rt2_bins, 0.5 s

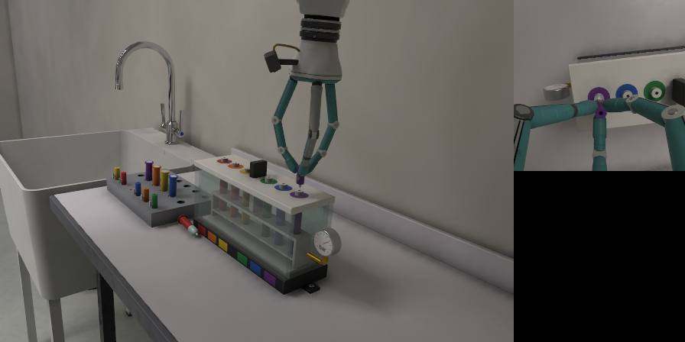R 485 -555 205, 0 4 -100, 78 63 3, 7, tips 0 -9 198, 10 6 199, -8 5 198. Base. Camera -109 -895 411, 77 56 -30, 60 -80 5

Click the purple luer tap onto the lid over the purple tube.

0 128 128 119 129 128 127 255 128 128 128 128 128 128 128 128 128 128 128 128
